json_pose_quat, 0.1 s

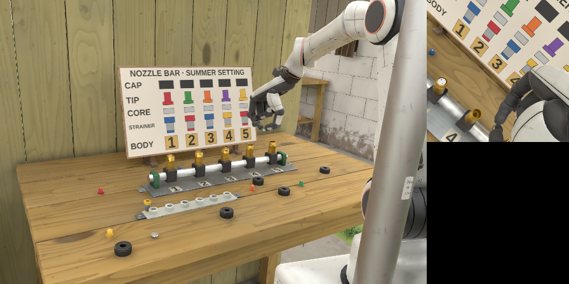R 670 4 155, -6 -3 -100, 91 41 -7, 3, tips 24 49 155, 26 81 157, 9 64 89, -15 61 80, -31 60 72. Base. Camera -432 534 467, 91 -29 -29, -29 -96 5
{"arm": {"position": [0.670, 0.004, 0.155], "rotation": [0.017, -0.544, -0.838, 0.031], "gripper": 0.003, "thumb": [0.024, 0.049, 0.155], "index": [0.026, 0.081, 0.157], "middle": [0.009, 0.064, 0.089], "ring": [-0.015, 0.061, 0.080], "little": [-0.031, 0.060, 0.072]}, "base": [0.000, 0.000, 0.000]}

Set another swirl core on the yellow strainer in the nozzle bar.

{"arm": {"position": [0.688, 0.033, 0.149], "rotation": [0.017, -0.543, -0.839, 0.026], "gripper": 0.000, "thumb": [0.025, 0.054, 0.153], "index": [0.027, 0.076, 0.155], "middle": [0.009, 0.063, 0.089], "ring": [-0.015, 0.061, 0.079]}}
